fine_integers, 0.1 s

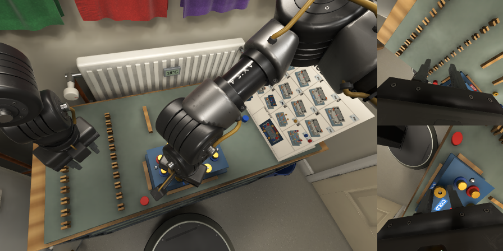R 369 0 105, 0 0 -100, 70 71 0, 36. L 482 229 155, 0 0 -100, 57 -82 0, 46. Base. Camera 267 73 638, 42 -25 -87, -32 -94 12
36923,3,10506,-11921,-29039,50,3573,48195,22928,15464,-29967,-9348,14,4578,0,0,0

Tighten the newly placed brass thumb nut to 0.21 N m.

36951,72,10509,-3651,-31164,-4,3572,48196,22985,15441,-29974,-9353,18,4578,9,0,2
